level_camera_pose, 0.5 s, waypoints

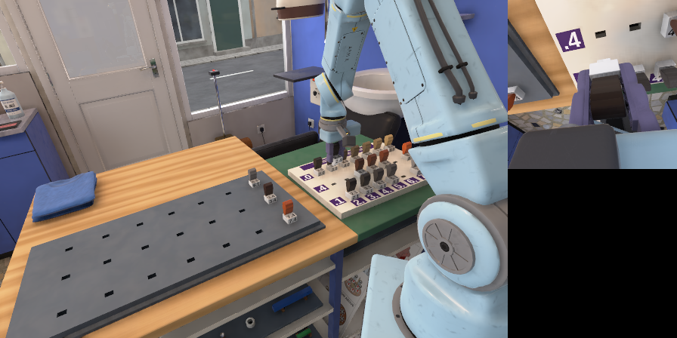R 175 382 725, -1 100 1, 91 0 41, 25. Base. Camera 495, -5 48 88, 99 10 0
R544595431499600501591500541025 B500500500

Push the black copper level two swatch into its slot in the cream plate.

R544602431500600500591500541000
